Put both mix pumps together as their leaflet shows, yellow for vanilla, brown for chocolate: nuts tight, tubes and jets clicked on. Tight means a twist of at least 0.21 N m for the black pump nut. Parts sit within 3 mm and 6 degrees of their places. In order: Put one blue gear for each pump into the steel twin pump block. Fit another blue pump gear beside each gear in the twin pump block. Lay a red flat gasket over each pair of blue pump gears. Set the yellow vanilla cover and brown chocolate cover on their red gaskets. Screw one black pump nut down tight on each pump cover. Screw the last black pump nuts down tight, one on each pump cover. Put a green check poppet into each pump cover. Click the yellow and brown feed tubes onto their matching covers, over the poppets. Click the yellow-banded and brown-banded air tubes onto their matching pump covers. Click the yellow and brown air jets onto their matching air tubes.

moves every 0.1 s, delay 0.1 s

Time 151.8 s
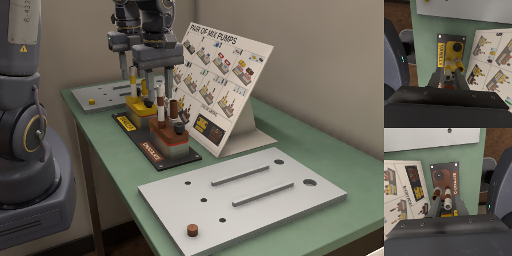C525 R480579458500600501411500454034e437485403 L458579502500600500589500545034e389498532

R499496499 L500498500
R499491499 L500496500
R499481499 L499488500
R499473498 L499479499
R501475491 L498476500
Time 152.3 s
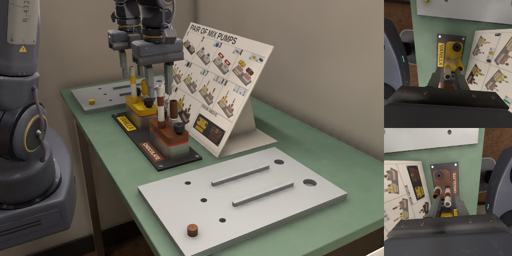C525 R480575458500600501411500454034e436485401 L458577502500600500589500545034e388498532

R503485483 L496478501
R506497471 L491485505
R508508461 L486494509
R510516454 L480504514
